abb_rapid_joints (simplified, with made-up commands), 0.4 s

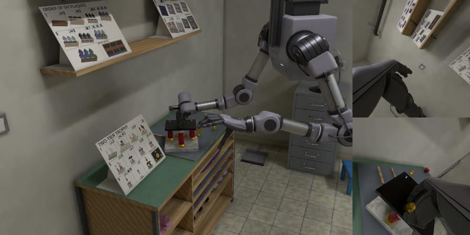R joints 19 2 64 -35 -79 88, 516 -392 181, 0 1 -100, 13 -99 -1, 23, tips 15 26 124, 22 65 125, 5 64 125, -11 40 64, -27 38 58. L joints -30 12 136 0 -20 0, 421 286 427, 76 4 -65, -65 20 -73, 96, tips 15 12 123, 26 -105 124, 5 -106 125, -16 -106 122, -40 -102 103. Torso joints 681. Base. Camera 565 1411 975, -1 -92 -38, -100 3 -4
T_ROB_R: MoveAbsJ [19.0,2.1,63.7,-34.9,-79.1,87.5], v10, fine, tool0;
T_ROB_R: g_MoveTo 23.3;
T_ROB_R: Set_thumb [14.9,26.2,124.0];
T_ROB_R: Set_index [22.1,64.7,124.7];
T_ROB_R: Set_middle [5.0,64.3,124.7];
T_ROB_R: Set_ring [-11.3,39.9,64.3];
T_ROB_R: Set_little [-27.1,37.7,57.9];
T_ROB_L: MoveAbsJ [-30.0,12.1,136.1,0.0,-20.2,0.1], v10, fine, tool0;
T_ROB_L: g_MoveTo 96.0;
T_ROB_L: Set_thumb [15.0,12.0,123.1];
T_ROB_L: Set_index [25.9,-105.4,124.4];
T_ROB_L: Set_middle [5.0,-106.2,125.3];
T_ROB_L: Set_ring [-16.1,-106.4,121.7];
T_ROB_L: Set_little [-39.7,-102.0,103.2];
Set_torso [680.9];
Set_base [0.0,0.0,0.0];

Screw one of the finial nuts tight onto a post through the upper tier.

T_ROB_R: MoveAbsJ [8.6,7.2,79.1,-19.0,-60.9,48.1], v200, fine, tool0;
T_ROB_R: g_MoveTo 11.5;
T_ROB_R: Set_thumb [16.5,40.6,120.5];
T_ROB_R: Set_index [21.6,59.9,123.4];
T_ROB_R: Set_middle [5.0,58.8,122.7];
T_ROB_R: Set_ring [-11.3,40.3,64.7];
T_ROB_R: Set_little [-27.1,37.7,58.3];
T_ROB_L: MoveAbsJ [-29.9,12.2,136.0,-0.2,-20.2,0.4], v10, fine, tool0;
Set_base [0.0,0.1,0.0];
